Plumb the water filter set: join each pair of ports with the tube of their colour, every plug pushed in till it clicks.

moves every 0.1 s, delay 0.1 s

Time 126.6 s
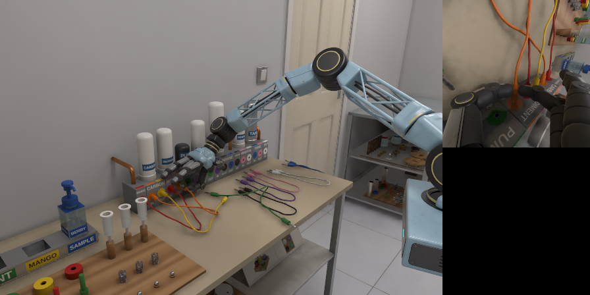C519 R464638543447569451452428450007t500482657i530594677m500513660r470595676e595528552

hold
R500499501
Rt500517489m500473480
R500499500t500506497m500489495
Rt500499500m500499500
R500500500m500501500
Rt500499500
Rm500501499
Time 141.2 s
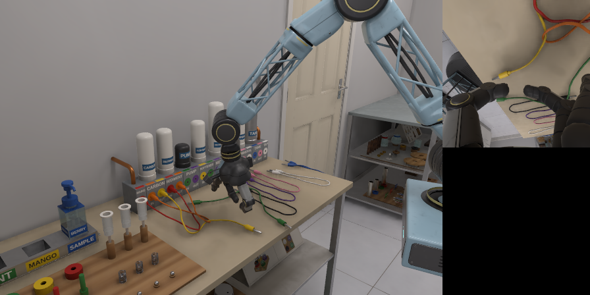C519 R513628498515598515447495585026t500475658i530625657m500524660r470621660e579477469

R481494520501450500500
R482497520501451501500
R483499519500453501500r500503497
R484499518500455500500
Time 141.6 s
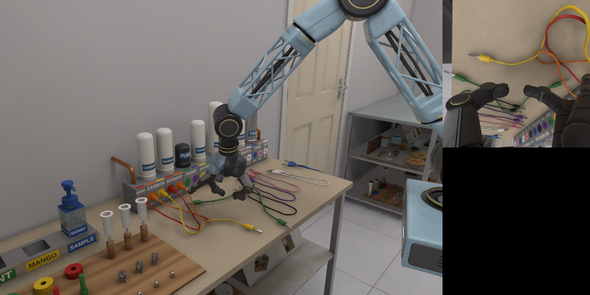C519 R505626506501598522404495527026t500475658i530625657m500524660r470621661e583476476

R484499517500457500500
R485498516500459500500r500503497e512504535
R486496517499461501500e514505538
R486494517499462501500r500503497e515505538
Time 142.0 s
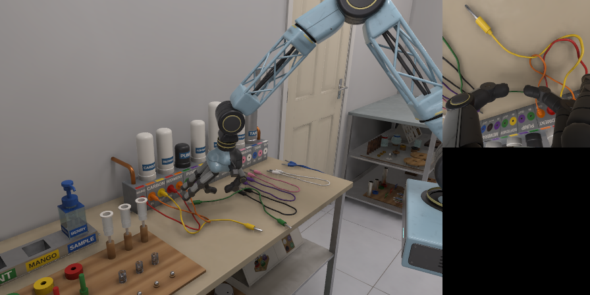C519 R498625513489598518406496465026t500475658i530625657m500524660r470619662e587477488

R487492516500463501500r500503497e515507538
R487492516500463500500r500503497
R487492517500463500500r500503497
R486492517499464500500r500505496
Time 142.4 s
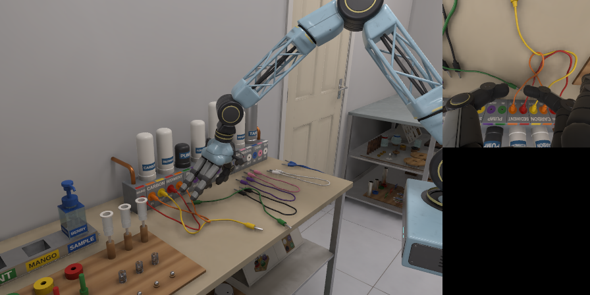C519 R492622520481598509439496421026t500475658i530625657m500524660r470616664e593480504

R486494517499464501500
R485497517499463501500
R484502519500464500500r500505495
R482512521500465500500r500504496
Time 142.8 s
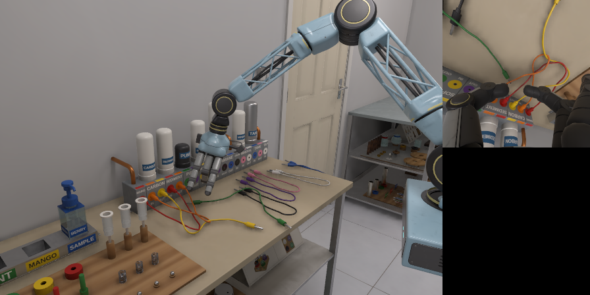C519 R486620526479598497488495401026t500475658i530625657m500524660r470621660e598490523

R481521521500468501500r500504496
R484523518500476501500r500503497
R489517512500485500500
R495509505500493500500
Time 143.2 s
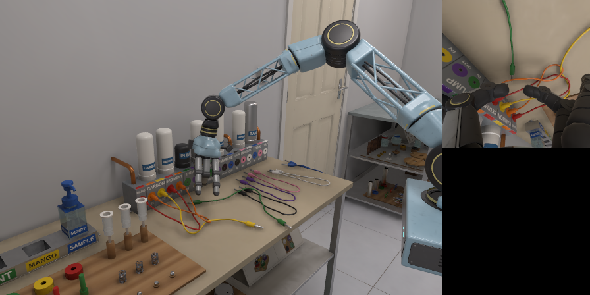C519 R479628534482598489529494404026t500475658i530625657m500524660r470620661e596507539

Rr500503497
Rr500503497
R500499500r500503497
Rr500507494
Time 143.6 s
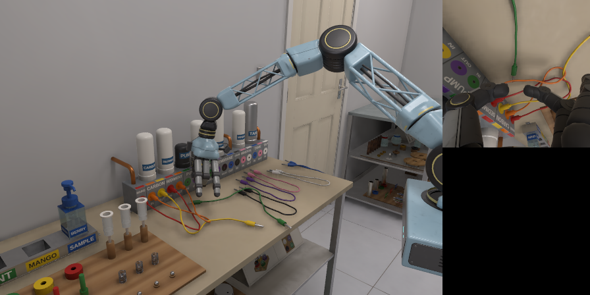C519 R478629535482598488533494406026t500475658i530625657m500524660r470618663e594511541

hold
Rr500507493
Rr500503497
Rr500502498
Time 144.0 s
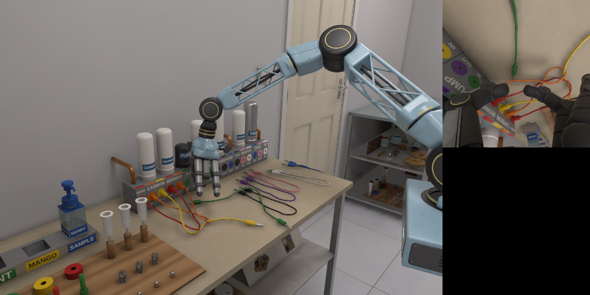C519 R478629535482598488532494406026t500475658i530625657m500524660r470623659e594511541

Rr500503497
Rr500504496
hold
hold
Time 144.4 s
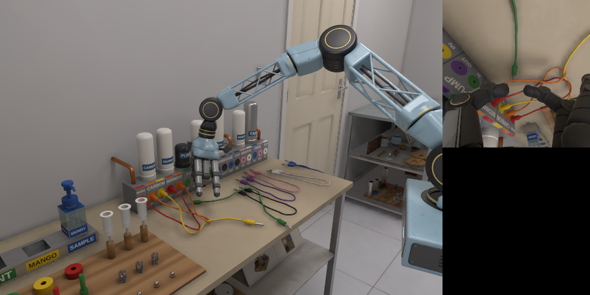C519 R478629535482598488532494406026t500475658i530625657m500524660r470622660e594511541

hold
hold
hold
hold
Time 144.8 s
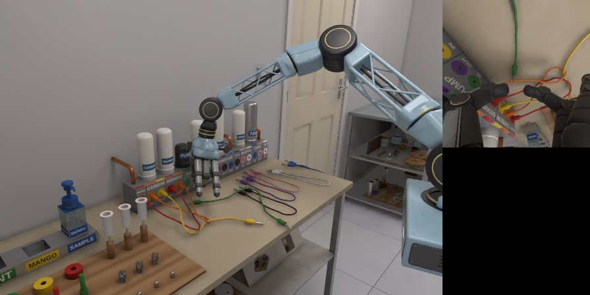C519 R478629535482598488532494406026t500475658i530625657m500524660r470622660e594511540

hold
hold
hold
hold
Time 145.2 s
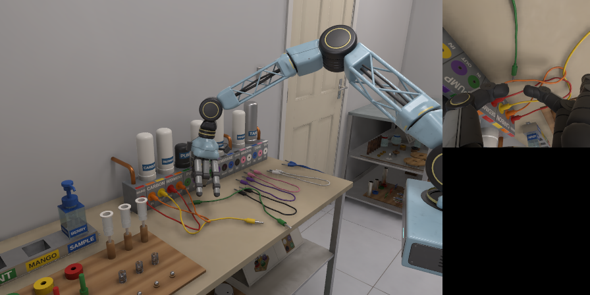C519 R478629535482598488532494406026t500475658i530625657m500524660r470622660e594511541

hold
hold
hold
hold
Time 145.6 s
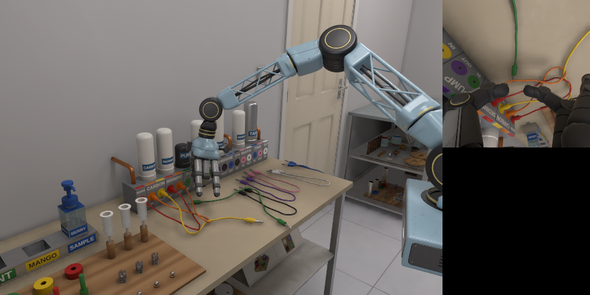C519 R478629535482598488532494406026t500475658i530625657m500524660r470622660e594511541

hold
hold
hold
hold
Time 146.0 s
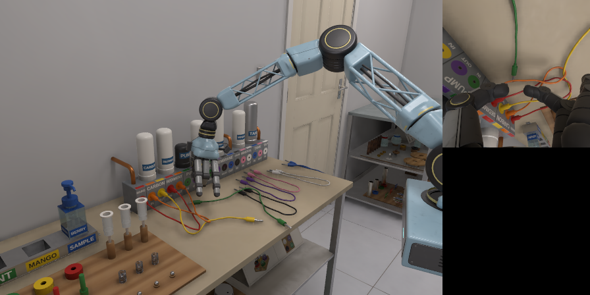C519 R478629535482598488532494406026t500475658i530625657m500524660r470622660e594511541

hold
hold
R499508501498501499500
R499517502496502499500
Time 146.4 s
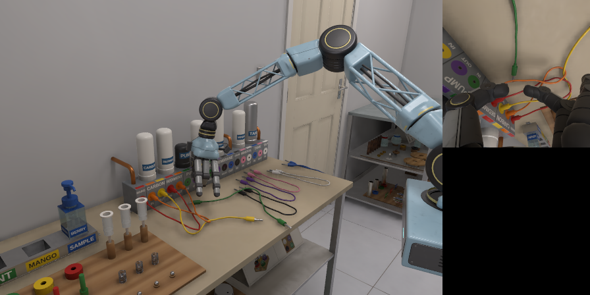C519 R478629535482598488532494406026t500475658i530625657m500524660r470622660e594511541

R499529502496502499500
R500534501e493523510
R500535499499501500500
R500530500t500502500m500498500r500503497
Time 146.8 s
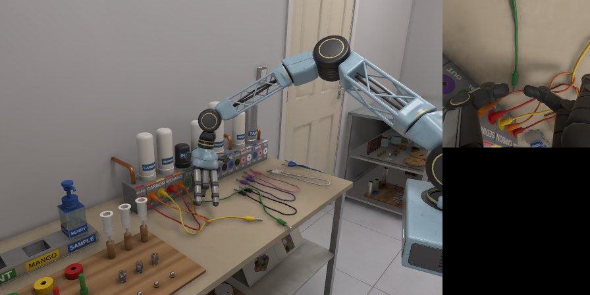C519 R477641536483597484530489405026t500475658i530625657m500524660r470622660e592519544

R500519500t500505500m500495500
R500511499
R500504500t500504500m500495500
Rt500503500m500495500
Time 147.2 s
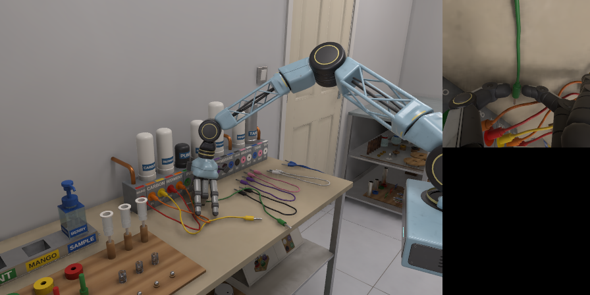C519 R477649536483597484529489405017t500479658i530625657m500519660r470621660e590524546

R500501500t500503500m500495500
Rt500503500m500495500
Rt500501500m500501500
Rt500508495i500497503m500486492r500502498
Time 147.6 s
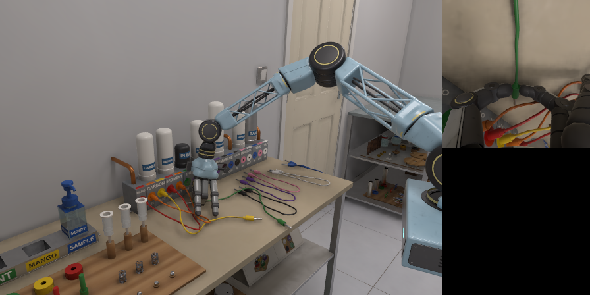C519 R477649536483597484529489405011t500481658i530625657m500515660r470621660e589524546

Rt500517490i500493506m500473482r500498501
Rt500523485i500493506m500465473r500495504
Ri500492506r500493505
Rt500521486i500492506m500467476r500493505
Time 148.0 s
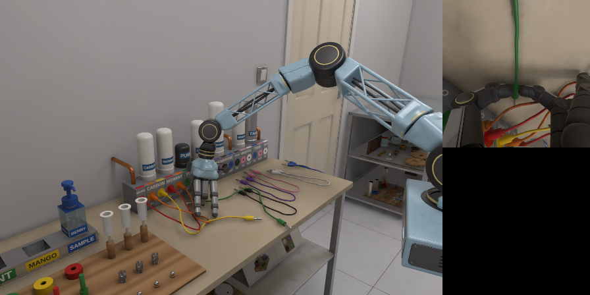C519 R477649536483597484530489405007t500483658i530618662m500514659r470616665e589524546

Rt500523484i500492506m500464472
Rt500521486i500492505m500467476r500498501
Rt500524484i500492505m500464472
Ri500492505
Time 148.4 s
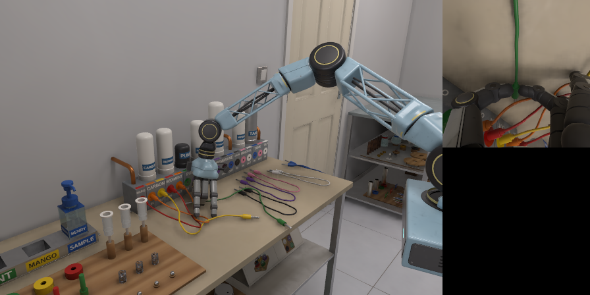C519 R477649536483597484529489405007t500483658i530609669m500513660r470606672e589524546

Rt500524483i500492505
R500501500501500500500m500463471
hold
hold
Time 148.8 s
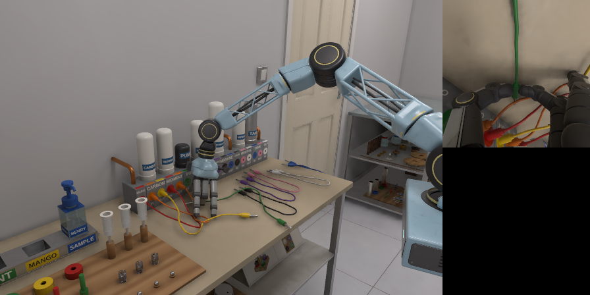C519 R477649535484597483530489405007t500483658i530606671m500513660r470604673e589524546

hold
hold
hold
R500485500
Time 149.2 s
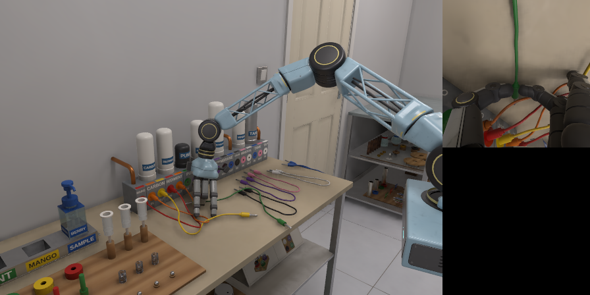C519 R477649535484597483529489405007t500483658i530606671m500513661r470604673e589524546

R502467499
R505449495
R508446493500503500500t500522485i500497501m500466474r500504497
R507459499496516499500t500519488i500496502m500470479r500503498
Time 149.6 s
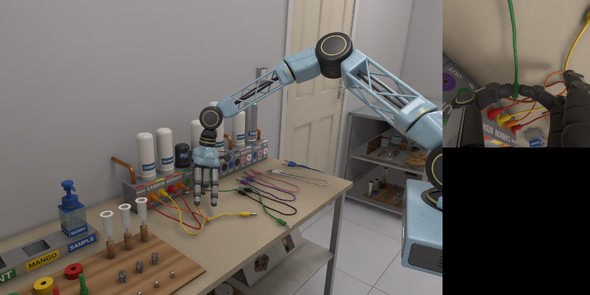C519 R479634534483597484529490405007t500483658i530601674m500513661r470602674e593516543

R505479506490529498500m500471480
R502495511482537499500t500521487i500497501m500468477r500505497
R502500514475540502500t500523484i500499500m500465473r500506496e527515527
R504502514471540507500t500525482i500499500m500462469
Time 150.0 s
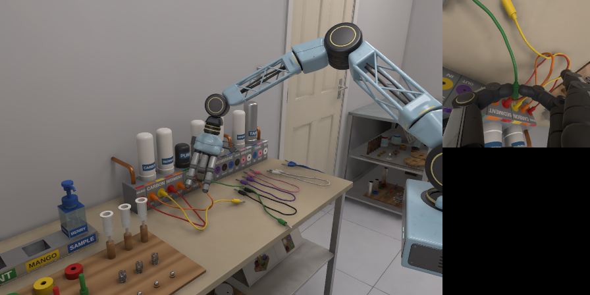C519 R480626536476594476487472405007t500483659i530596676m500513661r470602674e599509542

R504505514471538511500i500498500
R500516516475530513500r500505497
R495527518481521512500i500499500
R491529518487513509500
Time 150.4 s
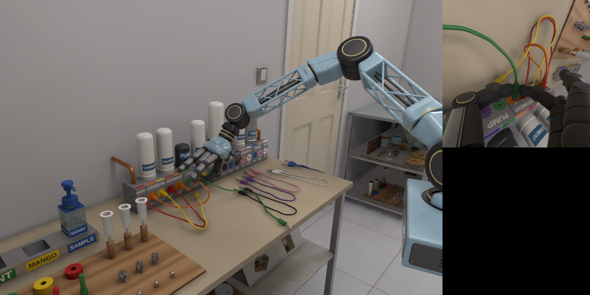C519 R480630542448576461454437438007t500483659i530594676m500513661r470604673e616520557

R491522513493507506500
R495513507497503504500
R498505503
hold
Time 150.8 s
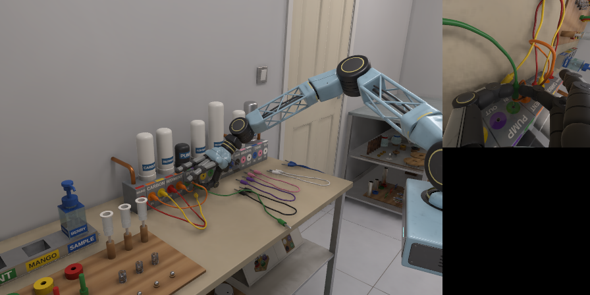C519 R477638547439568460453428449006t500484659i530594676m500513661r470607671e621536566

hold
hold
R498500502500500499500
R497499504
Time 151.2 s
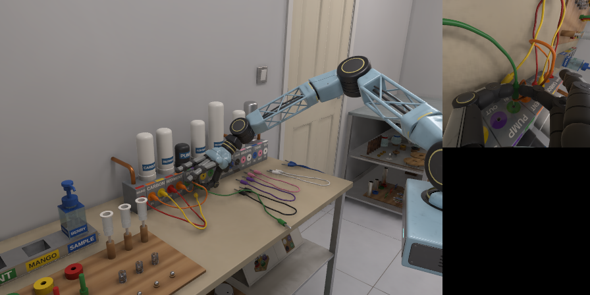C519 R477637547439568460454428449006t500484659i530594676m500513661r470607671e622536566

R495500504
R496501503
R495501502
R495501502
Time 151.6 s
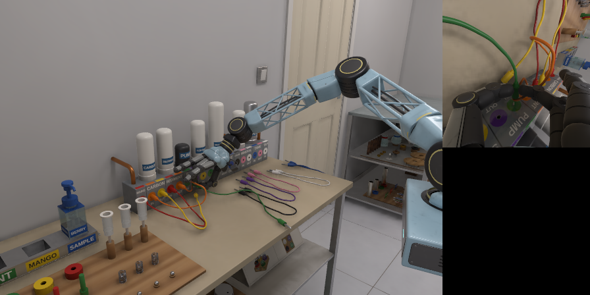C519 R475638548439569460453428449006t500484659i530594676m500513661r470607671e620537566

R495501504
R494500507500501500500
R493499508
R493499507
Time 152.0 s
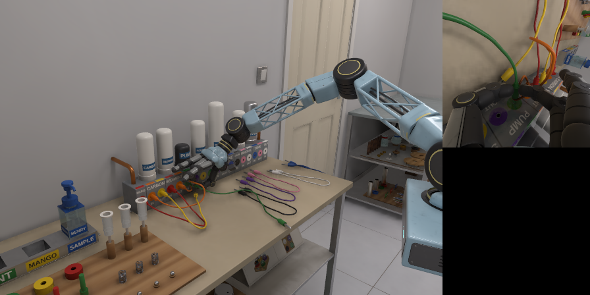C519 R473638550439569460453428449006t500483659i530594676m500513661r470607671e618538566

R495499506
R496499506
R497499504
R497499504
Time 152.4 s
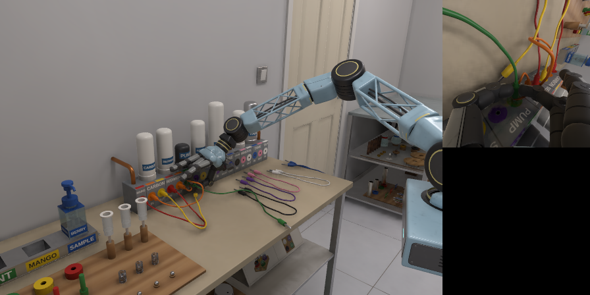C519 R472638551439569460453428449006t500483659i530594676m500513661r470607671e617539566

R497499504
R496499505
R495499507
R493499508
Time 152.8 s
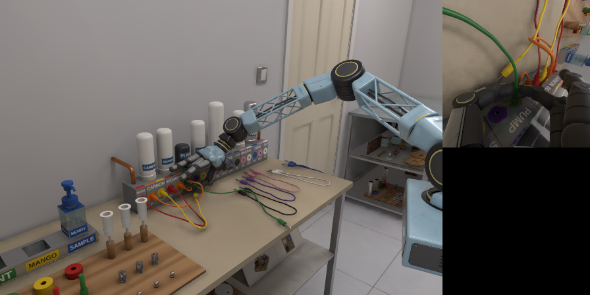C519 R471638551440569459453428449006t500483659i530594676m500513661r470607671e616540566

R491498510
R490498512
R492499510
R493498509
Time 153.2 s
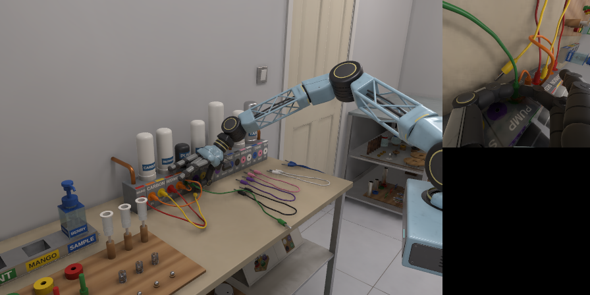C519 R470638553440569459453428449006t500483659i530594676m500513661r470607671e615541565

R495499507
R497499505
hold
hold
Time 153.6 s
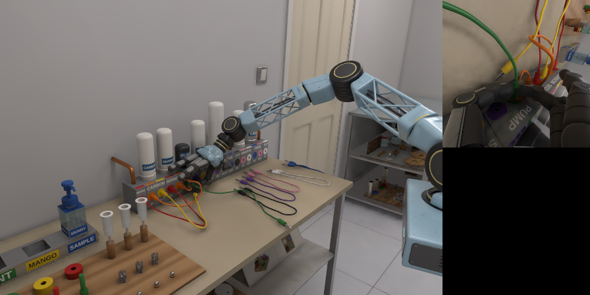C519 R470638553439569460453428449006t500483659i530594676m500513661r470607671e615540565

R498500503
R498501502
R496501503
R494501505
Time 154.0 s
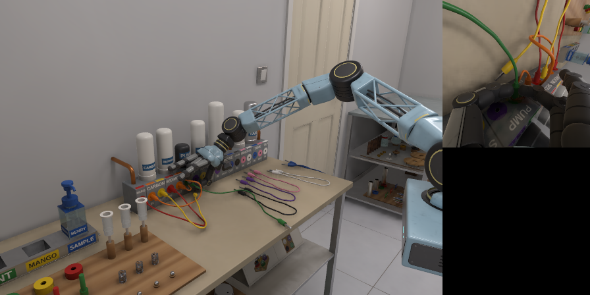C519 R470638553439568460453428449006t500484659i530594676m500513661r470607671e615540566

R491501508
R488501511
R487500512
hold
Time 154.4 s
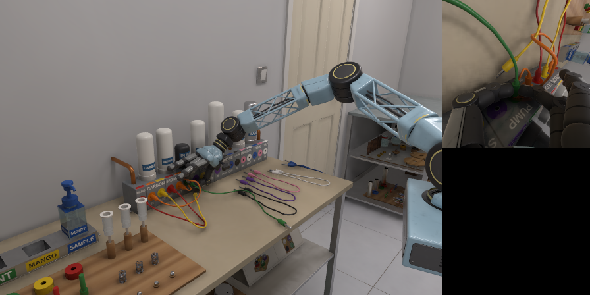C519 R468638554439569460453428449006t500484658i530594676m500513661r470607671e614541565

R495500504
R498500502
R499500501
hold
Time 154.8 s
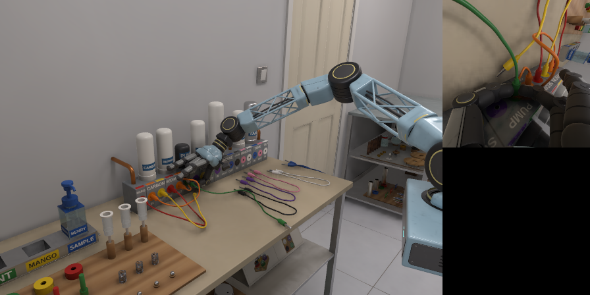C519 R468638554439569460453428449006t500483658i530594676m500513661r470607671e614541565

hold
R500500499
R503501497
R504501496
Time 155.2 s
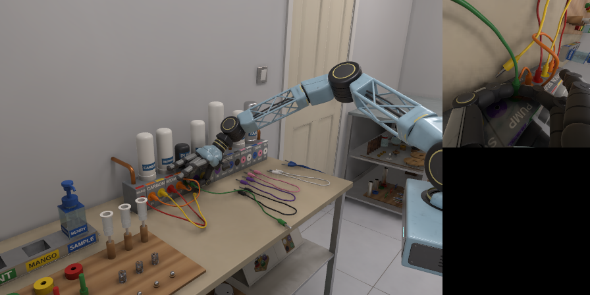C519 R468638554439569460453428449006t500483659i530594676m500513661r470607671e614541565

R505501495
R507501493
R509501491
R511500488
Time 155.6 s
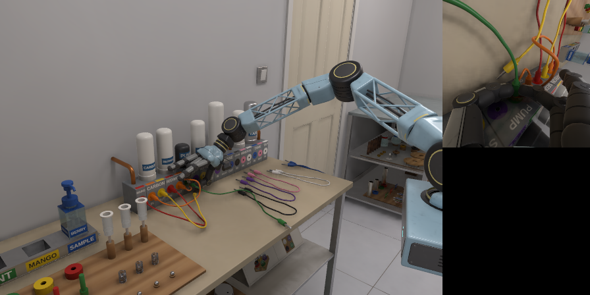C519 R470638553439568460453428449006t500484659i530594676m500513661r470607671e615540566

R512500487
R513500487
R513500488
R514500487
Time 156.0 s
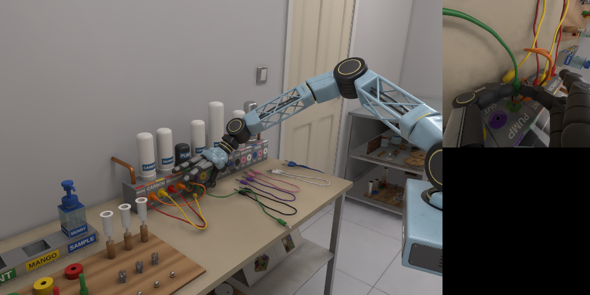C519 R475638548439569460453428449006t500484659i530594676m500513661r470607671e619538566

R513500486t500524483m500464471
R512500488t500521486i500496502m500467476r500498501
R509500491t500518489i500492503m500472481r500496503
R505500495t500515491m500476485
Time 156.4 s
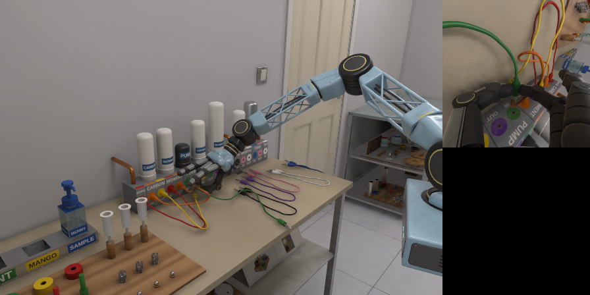C519 R480638543439569460453428449006t500484659i530592677m500513661r470606672e623534566

Rt500513492i500499501m500479487r500499500
Ri500504499r500502498
hold
R501499501i500504498r500507496
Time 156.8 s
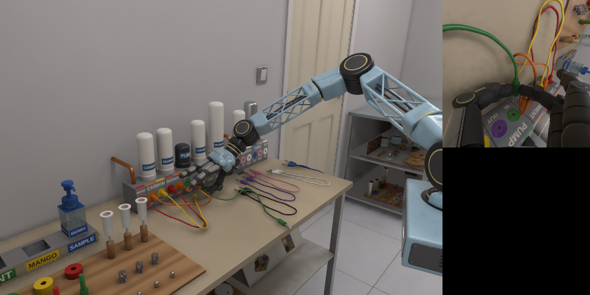C519 R481639542439569460453428449006t500483659i530590678m500513661r470600675e624534566

R506495502
R513490505
R519486507
R521485507
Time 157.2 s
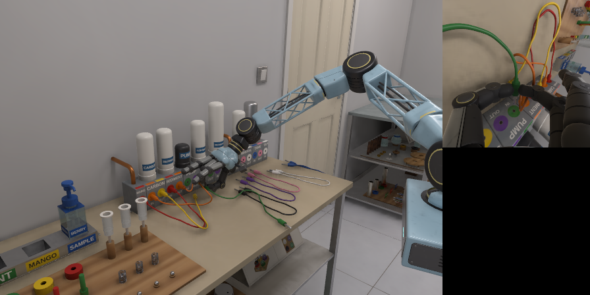C519 R484636543439569460453428449006t500483659i530593677m500513661r470606671e626532566

R518488505
R513491504
R506495503
hold
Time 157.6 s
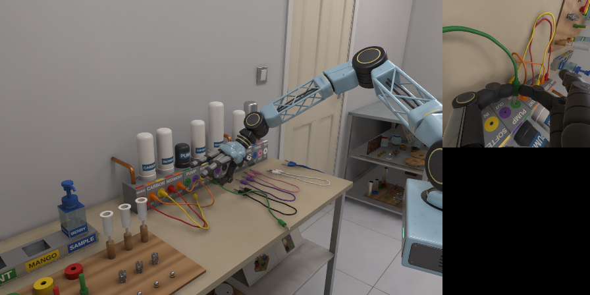C519 R491631546439569460453428449006t500483659i530593677m500513661r470607671e634528566

hold
hold
R499502503
R497505508
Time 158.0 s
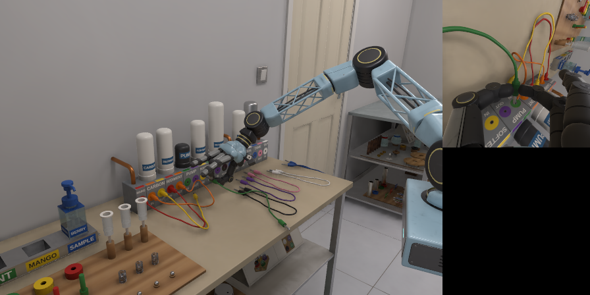C519 R491631546439569460453428449006t500483659i530593677m500513661r470607671e635528566

R494508512
R493509513
R491509513
R490508512
